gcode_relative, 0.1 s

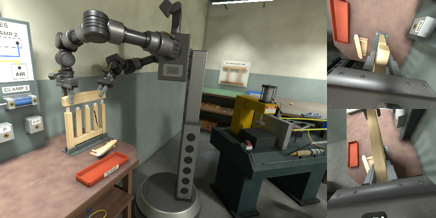R 483 221 296, 27 62 -74, 92 -40 0, 26. L 564 405 294, 0 1 -100, 92 -40 0, 34. Base. Camera 21 1255 543, 6 -96 -28, -99 -8 7

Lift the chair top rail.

T1 G91 G1 X0.0 Y0.0 Z0.0 A0.0 B0.0 C0.0 S0.1
T2 G91 G1 X0.0 Y0.0 Z0.0 A0.0 B0.0 C0.0 S44.6
